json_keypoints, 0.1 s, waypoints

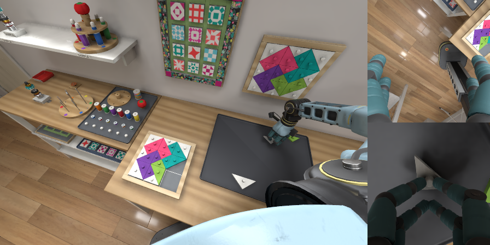R 317 -599 39, -11 -1 -99, 8 -100 0, 7, tips 19 -10 131, 19 13 131, -19 6 130, -19 -6 130. L 472 389 553, 0 0 -100, 0 -100 0, 112, tips 19 66 131, 19 -66 131, -19 -66 131, -19 66 131. Base. Head -21 52. Camera 123 -28 684, 57 -22 -79, -36 -93 0
{"right": {"points": [329.6, -598.0, 158.7, 315.7, -585.8, 39.4, 318.0, -612.9, 39.4], "thumb": [18.8, -10.4, 130.7], "index": [18.6, 13.0, 130.7], "middle": [-18.6, 5.7, 129.9], "ring": [-18.6, -5.8, 130.1]}, "left": {"points": [472.5, 389.3, 673.0, 472.1, 323.6, 552.9, 472.2, 455.3, 553.0], "thumb": [18.6, 66.1, 131.1], "index": [18.6, -66.1, 131.0], "middle": [-18.6, -66.1, 131.0], "ring": [-18.6, 66.1, 131.0]}, "base": [0.0, 0.0, 0.000], "head": [-0.368, 0.908]}

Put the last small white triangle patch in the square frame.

{"right": {"points": [332.1, -557.9, 195.3, 320.2, -547.0, 75.9, 318.4, -566.9, 76.0], "thumb": [18.8, -2.7, 128.0], "index": [18.6, 0.2, 126.0], "middle": [-18.6, -5.0, 124.9], "ring": [-18.6, 4.9, 125.0]}, "left": {"points": [471.9, 390.2, 672.9, 471.8, 324.4, 552.9, 471.8, 456.1, 552.9]}, "base": [-0.2, -0.1, 0.000], "head": [-0.360, 0.904]}
